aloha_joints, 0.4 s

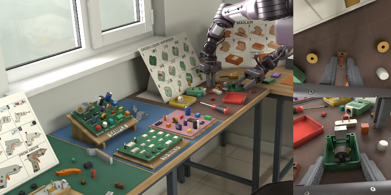R joints 61 48 -121 85 14 27 -125, 450 -84 758, 21 87 -45, 97 -23 -1, 65. L joints 78 -12 -128 32 -59 22 -49, 581 10 761, -1 0 -100, -22 -97 0, 18. Torso joints 743. Base. Camera -827 1508 1478, 75 -56 -36, -62 -78 -6
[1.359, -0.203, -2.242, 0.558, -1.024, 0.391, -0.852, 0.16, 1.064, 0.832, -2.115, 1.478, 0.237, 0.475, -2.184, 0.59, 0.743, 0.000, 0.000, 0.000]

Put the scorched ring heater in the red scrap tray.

[1.435, -0.117, -2.110, 0.727, -1.105, 0.287, -0.687, 0.29, 1.064, 0.831, -2.115, 1.477, 0.235, 0.474, -2.183, 0.51, 0.743, 0.000, 0.000, 0.000]
